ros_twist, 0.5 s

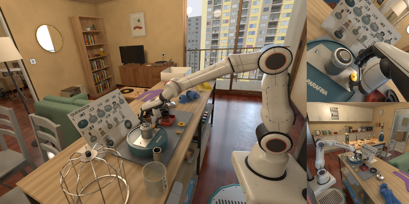R 660 -130 923, 8 -8 -99, 98 -19 10, 62, tips 21 25 177, 34 108 179, 9 108 178, -14 57 94, -30 55 84. Camera 455 656 1426, 20 -89 -40, -98 -18 -8

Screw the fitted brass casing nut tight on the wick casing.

twist: {linear: {x: 0.060, y: 0.023, z: 0.001}, angular: {x: 0.00, y: 0.00, z: 0.00}}
gripper: {position: 0.062}
thumb: {thumb_x: 0.000, thumb_y: 0.000, thumb_z: 0.000}
index: {index_x: 0.000, index_y: 0.000, index_z: 0.000}
middle: {middle_x: 0.000, middle_y: 0.000, middle_z: 0.000}
ring: {ring_x: 0.000, ring_y: 0.000, ring_z: 0.000}
little: {little_x: 0.000, little_y: 0.000, little_z: 0.000}
